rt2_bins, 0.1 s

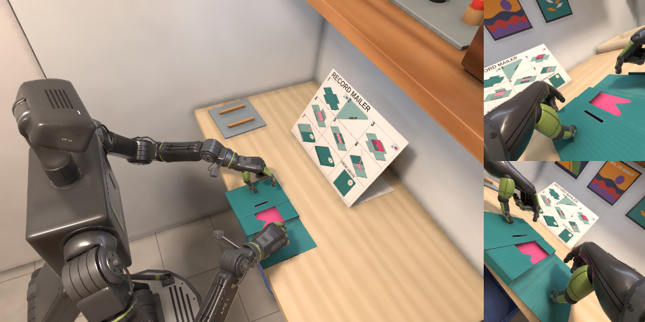R 514 -126 41, 44 20 -87, 80 36 49, 44, tips 16 4 124, 15 83 125, 6 43 74, -10 40 67, -21 39 60. L 552 69 50, 34 -41 -85, -83 29 -47, 36, tips 15 -12 125, 15 -82 125, 6 -43 74, -10 -40 66, -21 -39 59. Base. Camera 226 -638 1062, 22 63 -75, 94 -34 -1

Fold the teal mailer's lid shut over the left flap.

0 135 133 130 123 140 127 142 127 133 129 128 128 128 128 128 128 128 128 128 128 128 128 128 128 128 128 128 128 144 128 128 128 128 128 128 128 128 128 128 128 128 128 128 128 128 128 128
